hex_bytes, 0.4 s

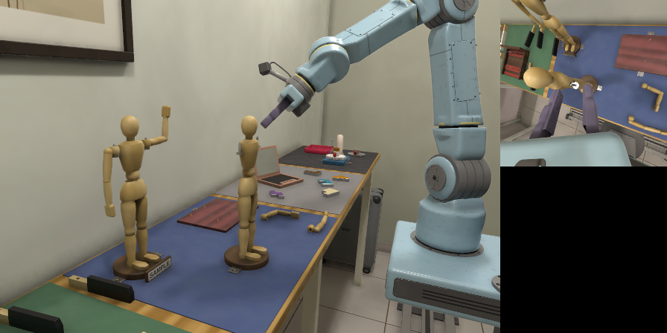R 39 99 825, -69 71 -11, 1 17 99, 32. Base. Camera 1223, 0 24 97, 100 -2 0

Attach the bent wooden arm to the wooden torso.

6FF9AA88778871BB7C8CF800800800
